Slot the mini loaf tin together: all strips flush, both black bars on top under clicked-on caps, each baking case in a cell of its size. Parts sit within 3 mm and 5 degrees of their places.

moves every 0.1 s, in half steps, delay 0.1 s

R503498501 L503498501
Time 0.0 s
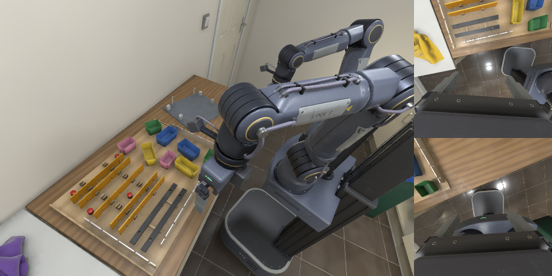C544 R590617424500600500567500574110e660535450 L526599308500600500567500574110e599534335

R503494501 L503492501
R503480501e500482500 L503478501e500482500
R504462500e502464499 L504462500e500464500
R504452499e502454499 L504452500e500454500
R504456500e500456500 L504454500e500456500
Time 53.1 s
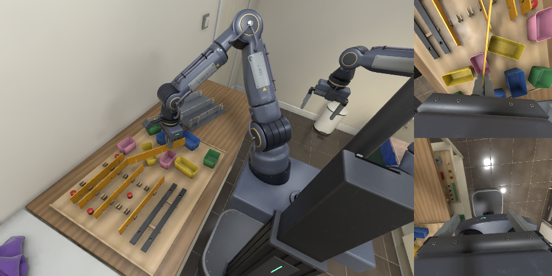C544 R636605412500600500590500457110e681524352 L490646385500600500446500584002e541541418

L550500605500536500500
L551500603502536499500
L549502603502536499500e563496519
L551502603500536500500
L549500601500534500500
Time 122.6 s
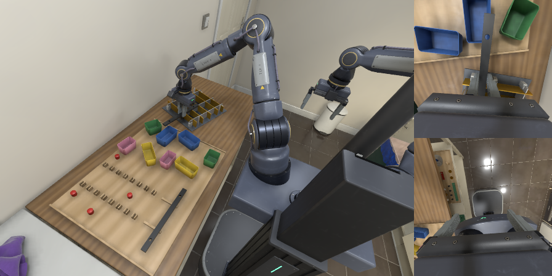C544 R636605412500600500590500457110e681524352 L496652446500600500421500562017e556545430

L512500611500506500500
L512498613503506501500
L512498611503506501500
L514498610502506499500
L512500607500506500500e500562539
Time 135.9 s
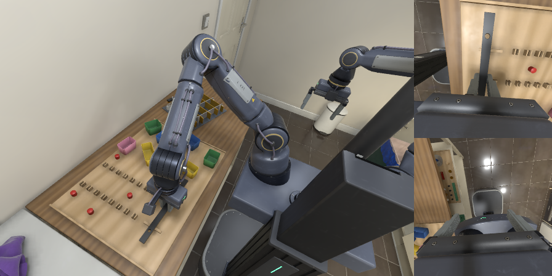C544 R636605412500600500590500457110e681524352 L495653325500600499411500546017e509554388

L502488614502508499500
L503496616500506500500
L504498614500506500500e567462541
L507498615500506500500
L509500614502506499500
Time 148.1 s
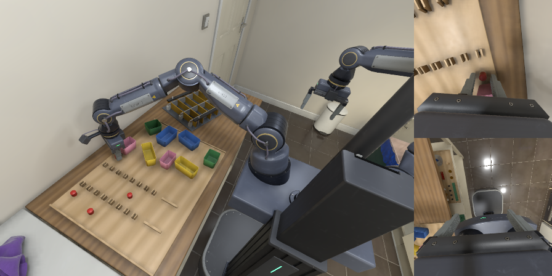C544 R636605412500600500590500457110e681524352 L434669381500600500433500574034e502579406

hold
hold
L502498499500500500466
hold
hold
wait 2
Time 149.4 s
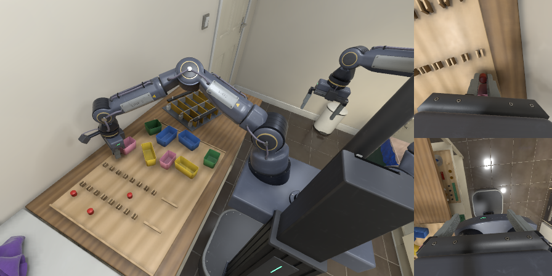C544 R636605412500600500590500457110e681524352 L434665381500600500433500574017e503579406

L518418530500506500500
L535440559500512500500
L548468582499512498500
L555488595499512498500
L557500600500512500500
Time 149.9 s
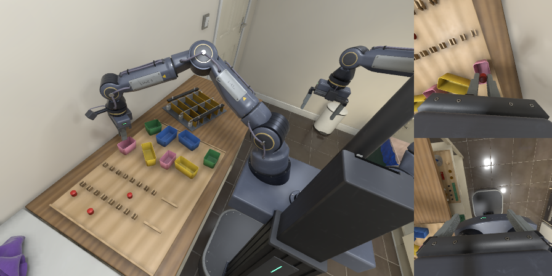C544 R636605412500600500590500457110e681524352 L443650398500600500439500580017e514564415

L558500598500512500500
L557498596500512500500e552480542
L555498597500510500500
L557500600502510499500
L556500599502512499500
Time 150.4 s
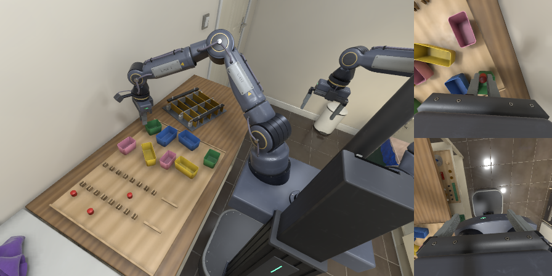C544 R636605412500600500590500457110e681524352 L456650421500600500447500585017e526559424

L555500597500512500500
L556498599500512500500
L556500599500512500500
L555500597502512499500
L555500597502512499500e538512533
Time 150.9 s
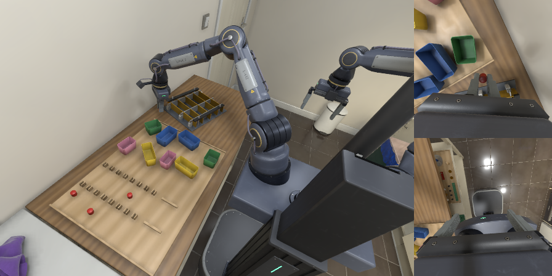C544 R636605412500600500590500457110e681524352 L470651448500600500457500590017e538556431

L556498599500510500500
L555498597500510500500
L555500597502512499500
L556500599502512499500
L555498597500512500500
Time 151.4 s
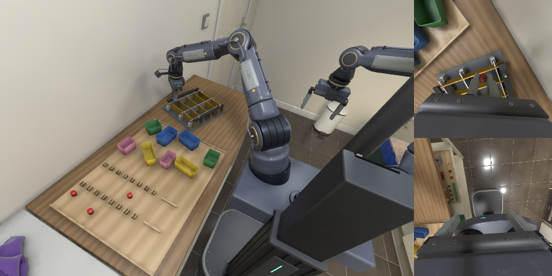C544 R636605412500600500590500457110e681524352 L485651474500600500466500594017e547560439

L558498598500512500500
L558500598502512499500
L555500595502510499500
L556498599502512499500
L551498592501512502500
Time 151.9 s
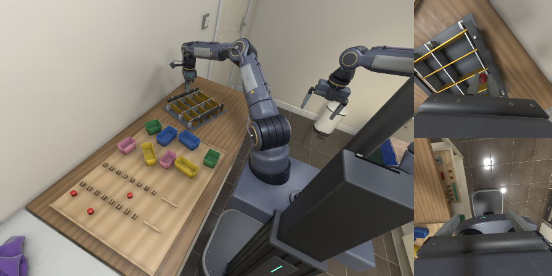C544 R636605412500600500590500457110e681524352 L499651501500600500476500597017e552569446

L547498587500510500500
L536500563502506499500
L523500538502504499500
L513496517
hold
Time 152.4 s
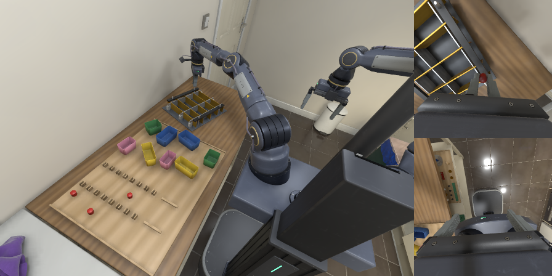C544 R636605412500600500590500457110e681524352 L509652518500600500483500598017e549585451

L501496497
hold
hold
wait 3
L502496493
hold
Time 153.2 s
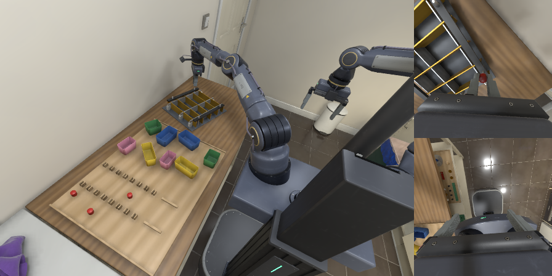C544 R636605412500600500590500457110e681524352 L509651518500600500483500598017e549586451

hold
hold
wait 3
L501506497
L501516497
L501518497
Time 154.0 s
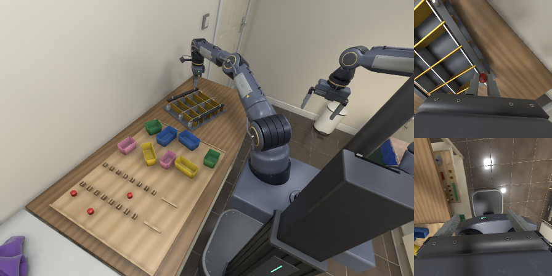C544 R636605412500600500590500457110e681524352 L509652518500600500483500599017e549586451

L500516496
L500512496
L501512497
L501512497
L500512496
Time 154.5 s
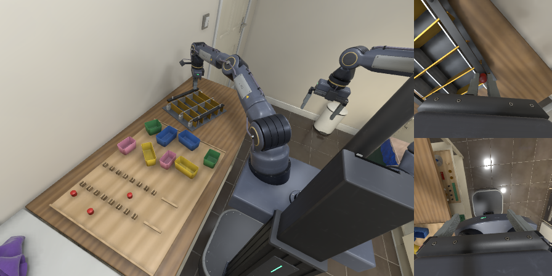C544 R636605412500600500590500457110e681524352 L509657518500600500483500599017e549588452

hold
hold
L500500496500500500510
L500500496500500500509
hold
hold
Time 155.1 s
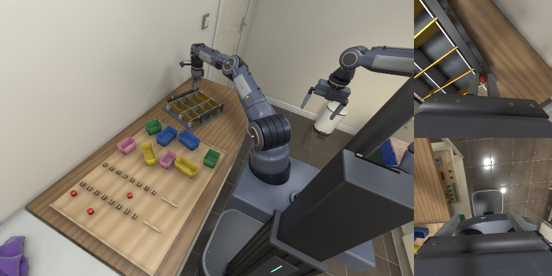C544 R636605412500600500590500457110e681524352 L509658518500600500483500599018e549588452

hold
hold
L501492497
L501478497
L501466497
L503472497
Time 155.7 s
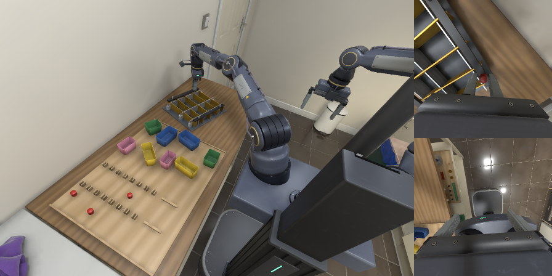C544 R636605412500600500590500457110e681524352 L508657518500600500483500599026e549588452

hold
hold
L500498496500500500474
hold
hold
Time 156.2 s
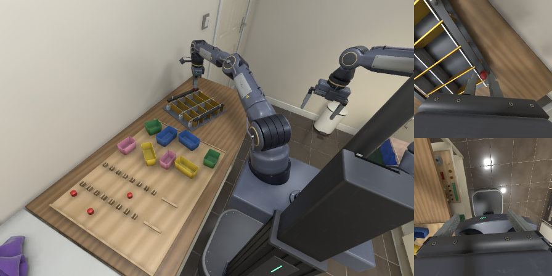C544 R636605412500600500590500457110e681524352 L509654518500600500483500599026e549586451

L501498497
hold
hold
hold
L501506497
L501512497
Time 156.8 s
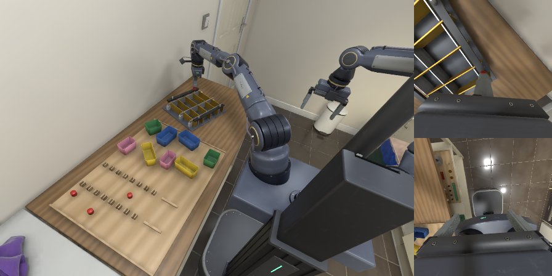C544 R636605412500600500590500457110e681524352 L508654518500600500483500599000e549587451

L501516497
L501520497
L501526497
L501530497
L501530497
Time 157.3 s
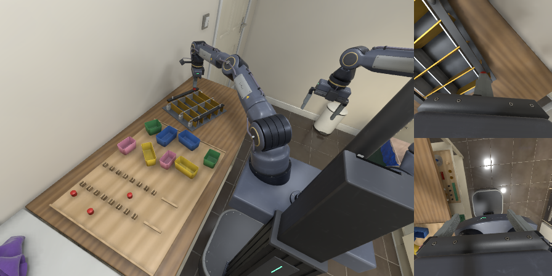C544 R636605412500600500590500457110e681524352 L508655518500600501483499599000e549588451

hold
hold
L501512497
L501496497497500499525
L501492497
hold
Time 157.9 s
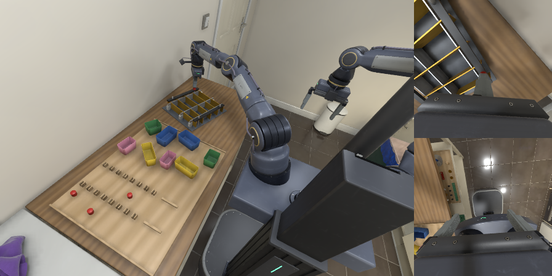C544 R636605412500600500590500457110e681524352 L508655518500600499483501599000e548588451

hold
L502494495
hold
L501500497
L501512497
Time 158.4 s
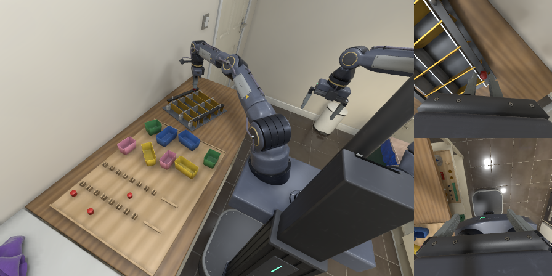C544 R636605412500600500590500457110e681524352 L508654518500600500483500599025e549587451

L501524497
L503518497
L501506497
hold
L500498496500500500492
hold
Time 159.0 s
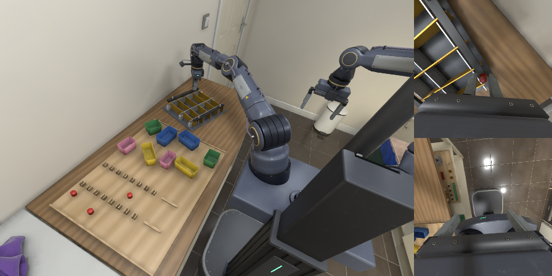C544 R636605412500600500590500457110e681524352 L508658518500600500483500599025e549589452

hold
hold
L502496495
L502490495
L502478495
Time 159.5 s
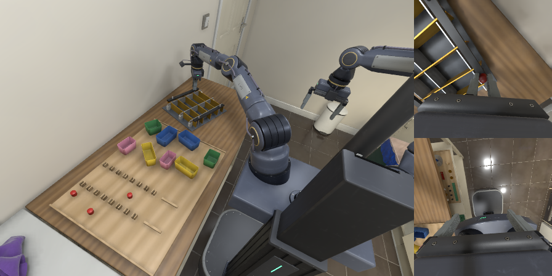C544 R636605412500600500590500457110e681524352 L508658518500600500483500599017e549589452

L502458495
L502442495
L500454496
hold
L501500497500500500500
